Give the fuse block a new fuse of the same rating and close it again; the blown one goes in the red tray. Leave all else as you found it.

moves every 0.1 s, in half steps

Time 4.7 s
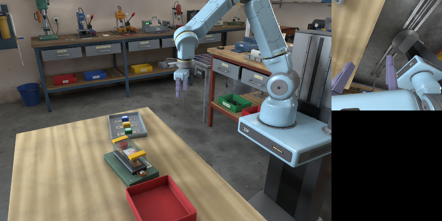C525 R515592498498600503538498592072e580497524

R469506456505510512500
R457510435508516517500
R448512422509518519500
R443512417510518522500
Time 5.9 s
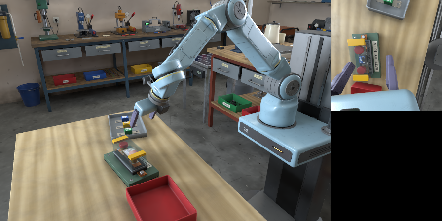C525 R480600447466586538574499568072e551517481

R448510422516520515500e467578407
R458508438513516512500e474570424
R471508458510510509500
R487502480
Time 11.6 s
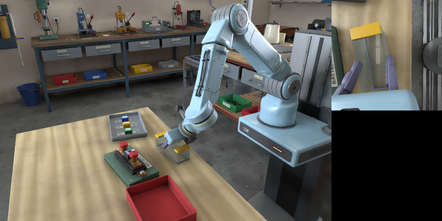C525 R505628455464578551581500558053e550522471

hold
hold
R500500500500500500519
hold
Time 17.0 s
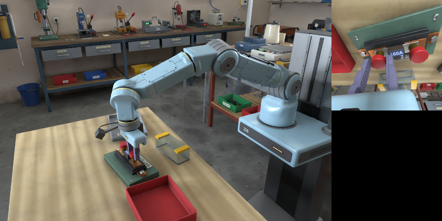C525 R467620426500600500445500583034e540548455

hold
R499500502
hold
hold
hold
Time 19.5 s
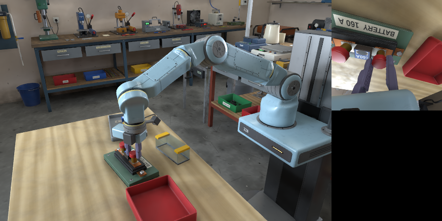C525 R472620421500600501592500461028e534546470

R500490515498394499500
R498490514500398500500e487502530
R496490513500400500500
R494490513498402499500
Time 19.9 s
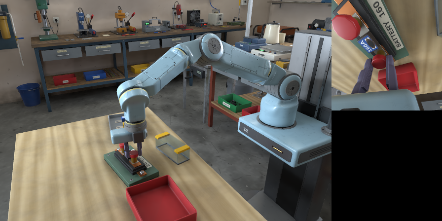C525 R472620424500600501593500537028e532546475

R492490512498400499500
R491488510499408502500
R491488508499426502500
R494488505499460502500
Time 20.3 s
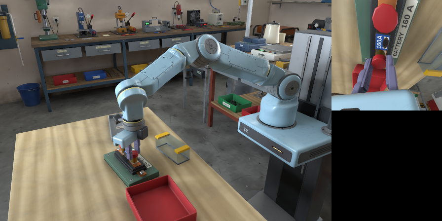C525 R471620426501600501549499587028e530548478

hold
hold
R499488502498500501512
hold
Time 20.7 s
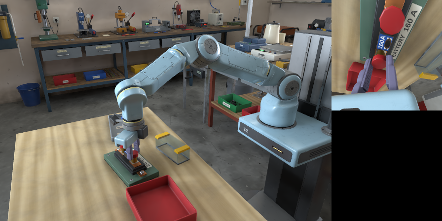C525 R470620426500600500544499590031e530548478

hold
hold
R500502500500502500500
R506504502500526500500
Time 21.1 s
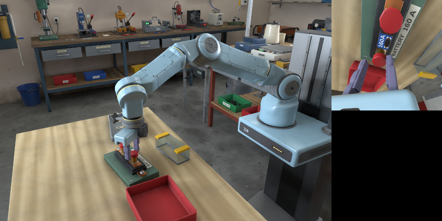C525 R470619426500600500544500590040e530547479

R512508501500558500500
R516506496502582499500
R512504489501592498500e516486475
R508502486500600500500e515488471
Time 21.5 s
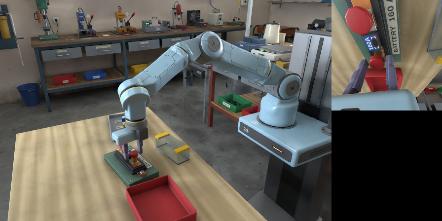C525 R473620425500600500585500552040e532544476

R506498485500602500500
R503500484500602500500
R497500482500606500500
R495500482501610498500
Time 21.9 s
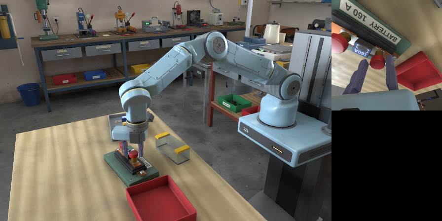C525 R473620422500600500597500476040e535543470

R492500483501610498500
R489502486502610499500
R486500490502612499500
R484500491500612500500
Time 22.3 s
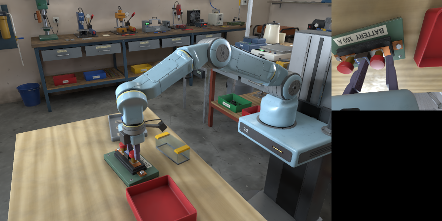C525 R471620419500600500547500412040e536547463

R481500494500614500500
R479500500500614500500
R482502505501612498500
R483500508501612498500e497520495
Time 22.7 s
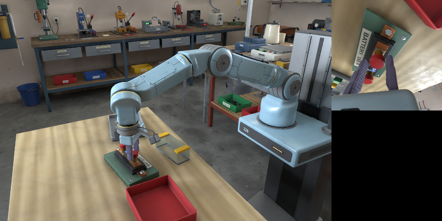C525 R467620419500600500463500407040e536552459

R487500509500608500500e494510498
R487502515500608500500
R491500516500608500500
R493500517501606498500
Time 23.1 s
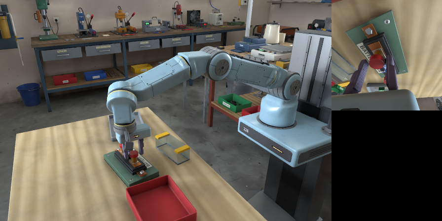C525 R464620421500600500411500455040e536553458

R497498518501604498500
R501502517500602500500
R506500516500604500500
R508500515501606498500
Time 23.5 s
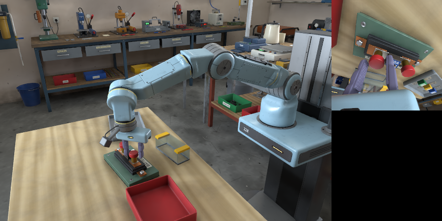C525 R464620424500600500405500532040e538551456

R509500511501596498500
R512500503500570500500
R511500499502540501460
R505500497502518501500
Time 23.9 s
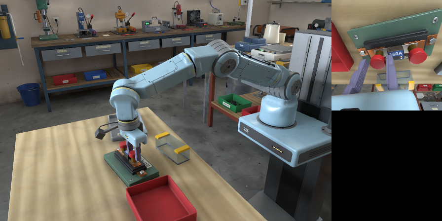C525 R467620426500600500443500582040e541549454

hold
hold
hold
hold
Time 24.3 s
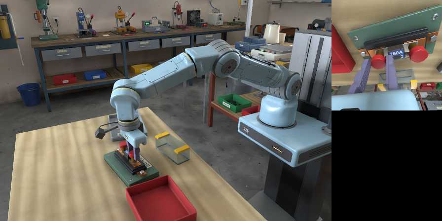C525 R467620426500600500445500583029e541549453

hold
hold
R498500501500490500500
R496500499500458500500
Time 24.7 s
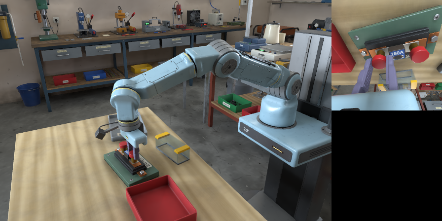C525 R467620426500600500442500582028e541549453

R493498496500426500500
R493498494500408500500
R495498490498398501500
R497498491498396501500
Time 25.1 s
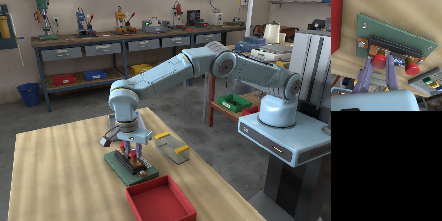C525 R465620424500600500405500530028e539550456

R499496489500394500500
R501496490500394500500
R503496490499396502500
R507496492499392502500
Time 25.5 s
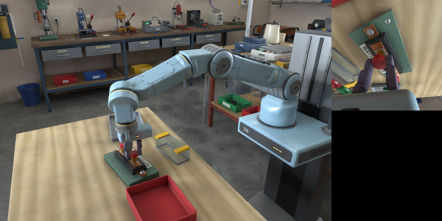C525 R466620421500600500412500453028e537552458

R509496492499390502500
R510494495499390502500
R511494497499390502500
R513494500498392501500e497482524
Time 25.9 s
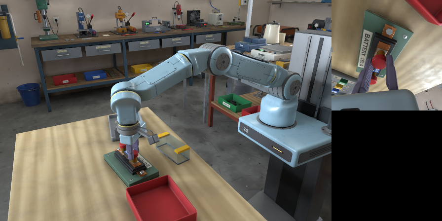C525 R468620419501600501476501403028e536550460

R512494501498390501500e496480528
R513494506498388501500
R510492507498390501500
R510492509498388501500
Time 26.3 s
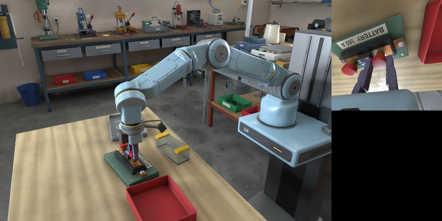C525 R470620420500600501547501412028e535547465

R509492511498388501500
R505492512498392499500
R502490513498396499500
R500490515498396499500
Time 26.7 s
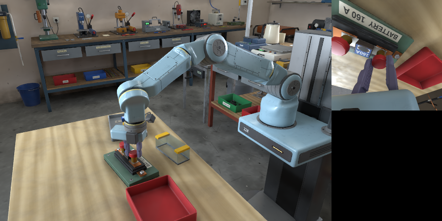C525 R472620422500600501599500484028e534545470

R498490514498394499500e488500532
R496490513500398500500e487506531
R494490513500398500500
R493488510498402499500
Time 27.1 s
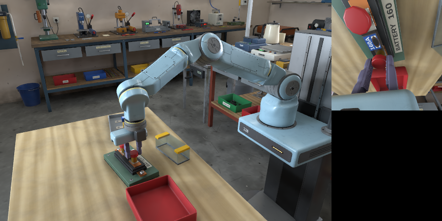C525 R472620425500600501580500559028e531546476

R491488508498412499500
R494488507499436502500
R497488503499470502500
hold
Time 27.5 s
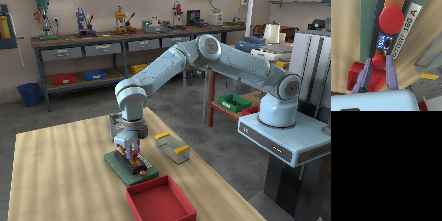C525 R470620426500600501544499590028e530547478

hold
R500488500500502500512
hold
hold
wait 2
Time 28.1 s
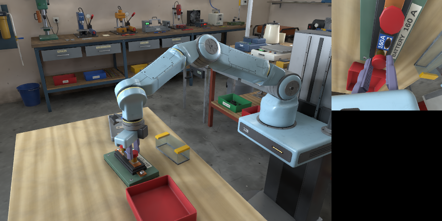C525 R470620426500600501544499590028e530547477

hold
hold
hold
R502506501500506500500
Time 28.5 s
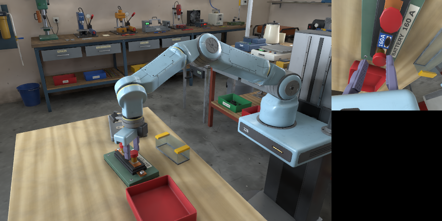C525 R470618426500600501545500589040e531547478

R508508500500534500500
R514510502500564500500
R514506496500584500500
R512504489500596500500
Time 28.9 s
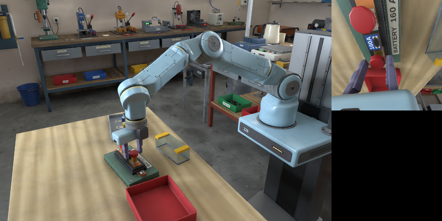C525 R473620425500600500583500555040e532544477

R509500484500602500500e507496483
R505498485500602500500
R501500484500604500500
R499502483501604498500
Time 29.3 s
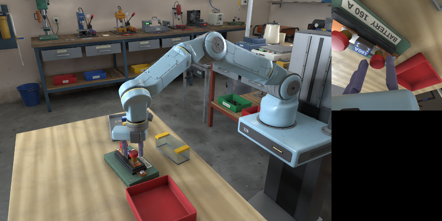C525 R474620422500600500598500481040e534544472

R494500484501606498500
R489500486500606500500
R487500486500608500500
R484500489500612500500
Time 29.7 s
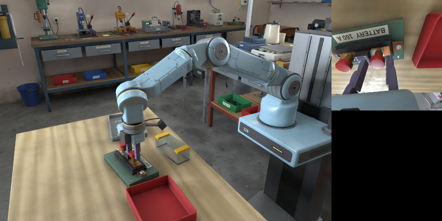C525 R471620419500600500552500415040e535546466

R483502493501614498500
R482500497501614498500
R481500501501612498500
R482500505502610501500
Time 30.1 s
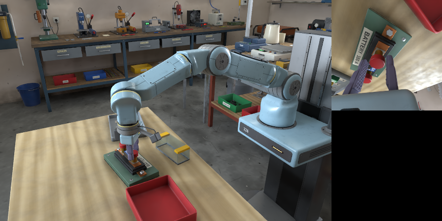C525 R467620418500600500469500405040e536551461

R485500508502608501500
R486500511500610500500e496510499
R488502513498608499500
R491502516501606498500
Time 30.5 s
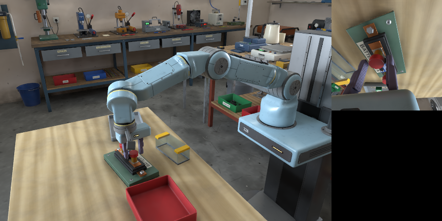C525 R464620421500600500409500459040e535553459

R495500515501604498500
R499500516500604500500
R501498519500606500500
R506500516500604500500
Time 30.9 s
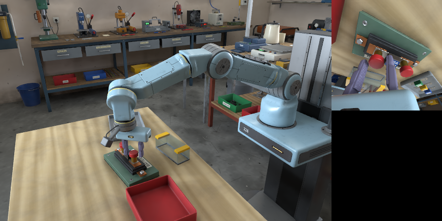C525 R464620424500600500403500526040e537552458

R508502515500604500500
R511498512500592500500
R510498503501562498500
R509500497501536498460
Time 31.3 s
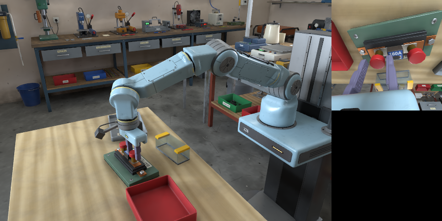C525 R466620426500600500442500581040e540548456

R505502497500514500500
hold
hold
hold
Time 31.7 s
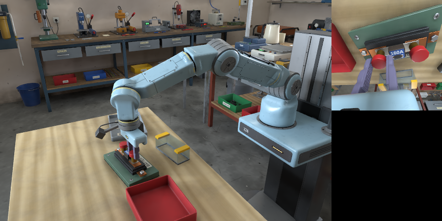C525 R467620426500600500445500583028e540548455

hold
R498498501500484500500
R495498496500452500500
R493498494499422502500
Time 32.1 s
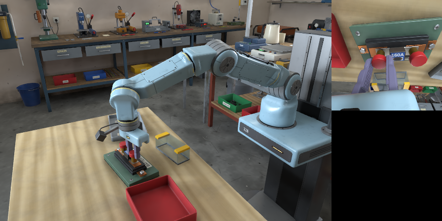C525 R467620425501600500431500573028e540549456

R492498491499406502500
R495498490499398502500
R497496489499394502500
R499496489499396502500
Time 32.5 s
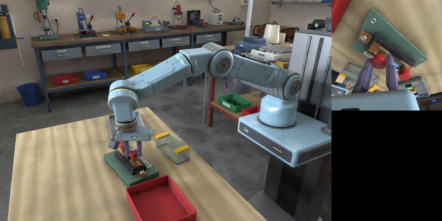C525 R465620423501600500400501497028e537551458

R501496488499396502500
R505496489499394502500
R507494490499392502500e495492515
R509494492498390501500
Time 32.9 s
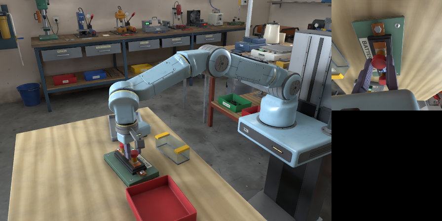C525 R466620420501600501433501425028e536552460

R512494495498390501500
R514494496498388501500
R513494500498390501500
R514492502498390501500
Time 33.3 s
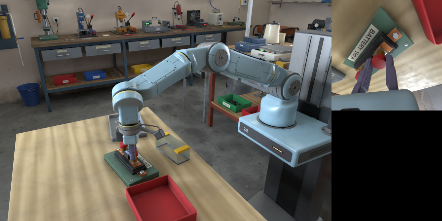C525 R469620419500600501511501401028e535550463

R513492506498388501500
R512492508498390501500
R510492509498392499500
R509492513498390499500
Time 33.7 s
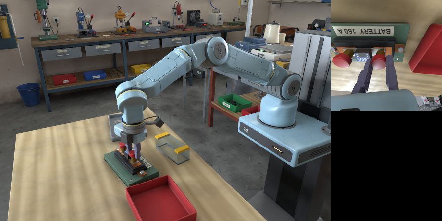C525 R472620421500600501581501442028e535546467

R506490514498390499500
R504490514498396499500e488496534
R500490515498400499500e485502535
R498490514498398499500e489502530
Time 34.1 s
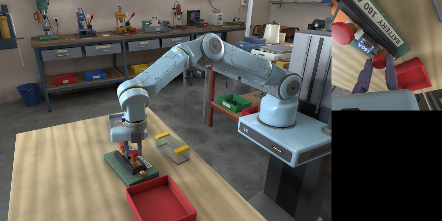C525 R472620423500600500599500517028e532545474

R496490513500400500500e491502522
R494488513500398500500
R493488510500406500500
R491488508499414502500
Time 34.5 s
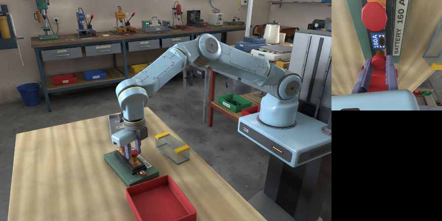C525 R471620425500600501568499574028e530547478

R492488506498438501500
R495488503498474499500
hold
hold
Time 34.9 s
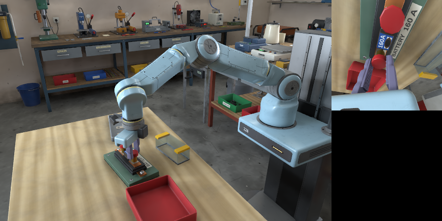C525 R470620426501600500544499590028e530548478

R499488502499502502512
hold
hold
hold
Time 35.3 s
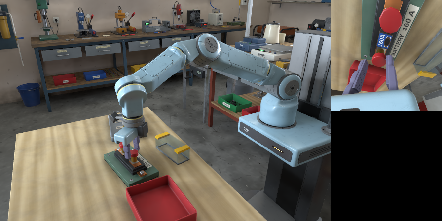C525 R470618426500600500544500590040e530547479

hold
R506504500500522500500
R512508501500554500500
R513508498500580500500
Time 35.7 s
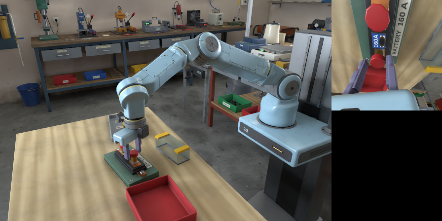C525 R472619426500600500567500574040e531546479

R511504491500594500500e515484477
R510502486500596500500
R507498483500600500500
R503498484501604498500
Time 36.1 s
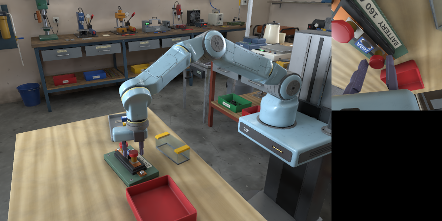C525 R474619423500600500600500508040e534543474

R499500483501606498500
R497502482500608500500
R492500483500608500500
R487500486501608498500
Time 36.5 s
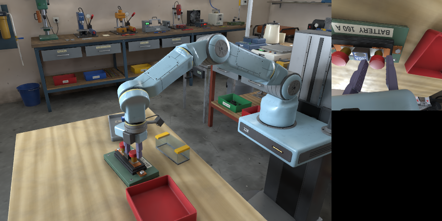C525 R473619420500600500580500440040e536544467

R484500489501610498500
R484500491502612501500
R483500495502614499500
R482500499501616498500
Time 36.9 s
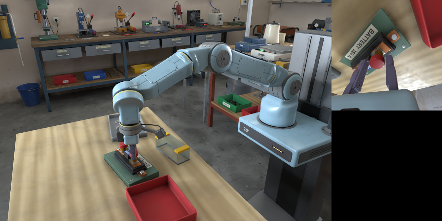C525 R469619418500600500497500400040e536549461

R482502505500612500500
R483500508500610500500e495518494
R485500510500612500500e494514498
R485500514500612500500
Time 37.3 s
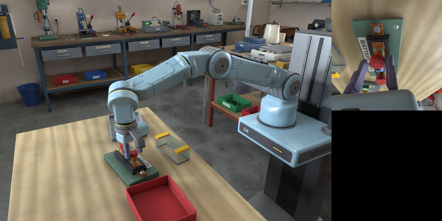C525 R465619420500600500423500436040e536553459

R492500514501606498500
R493500517501606498500
R497502518500606500500
R501500517500602500500
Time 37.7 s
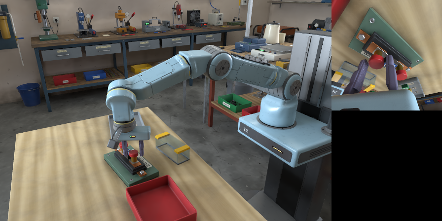C525 R464620423500600500401500510040e536553458

R504500516500604500500
R508500517501606498500
R511498514501598498500
R511500505500572500500
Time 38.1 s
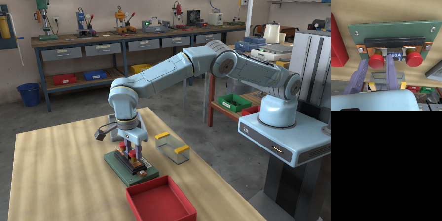C525 R466619426500600500434500575040e539549456

R509502498500544500460
R506500495500518500500
hold
hold
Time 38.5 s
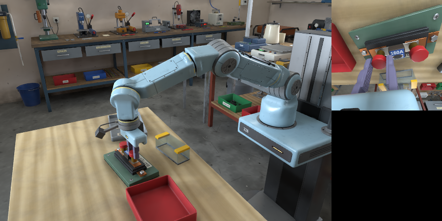C525 R467620426500600500445500583028e541548454

hold
hold
R498500501500492500500
R496498499500462500500
